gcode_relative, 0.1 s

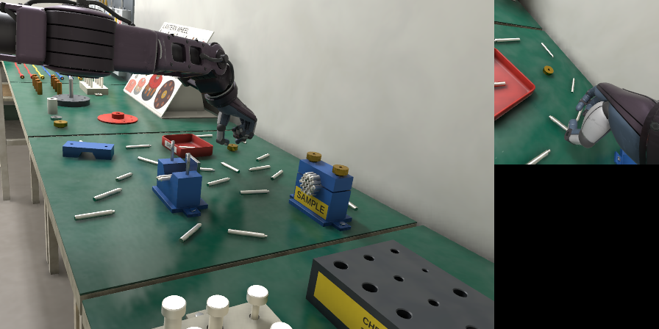R 668 -231 52, 0 0 -100, 100 9 0, 9, tips 15 24 91, 15 55 92, 5 37 62, -8 34 55, -18 33 50. Base. Camera 159 -946 312, 58 75 -32, 81 -58 11

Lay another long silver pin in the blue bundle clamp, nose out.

G91 G1 X0.2 Y3.5 Z-9.8 A0.0 B0.0 C0.0 S9.5
